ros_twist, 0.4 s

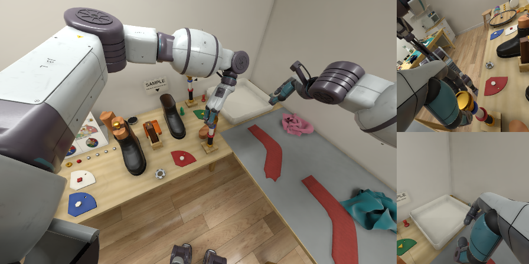R 702 -211 1120, 25 43 -87, 89 -45 4, 18, tips 24 31 133, 25 85 135, 9 55 93. L 614 36 1023, -1 1 -100, 96 -29 -1, 44, tips 22 -24 153, 34 -89 155, 10 -88 155. Base. Camera 147 13 1503, 61 12 -78, 20 -98 0

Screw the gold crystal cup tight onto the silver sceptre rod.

right_twist: {linear: {x: 0.000, y: 0.000, z: 0.000}, angular: {x: 0.00, y: 0.00, z: 0.00}}
right_gripper: {position: 0.019}
right_thumb: {thumb_x: 0.000, thumb_y: 0.000, thumb_z: 0.000}
right_index: {index_x: 0.000, index_y: 0.000, index_z: 0.000}
right_middle: {middle_x: 0.000, middle_y: 0.000, middle_z: 0.000}
left_twist: {linear: {x: 0.002, y: 0.000, z: 0.000}, angular: {x: 0.01, y: 0.00, z: -0.04}}
left_gripper: {position: 0.029}
left_thumb: {thumb_x: 0.000, thumb_y: 0.000, thumb_z: 0.000}
left_index: {index_x: 0.000, index_y: 0.000, index_z: 0.000}
left_middle: {middle_x: 0.000, middle_y: 0.000, middle_z: 0.000}
cmd_vel: {linear: {x: 0.000, y: 0.000}, angular: {z: 0.000}}
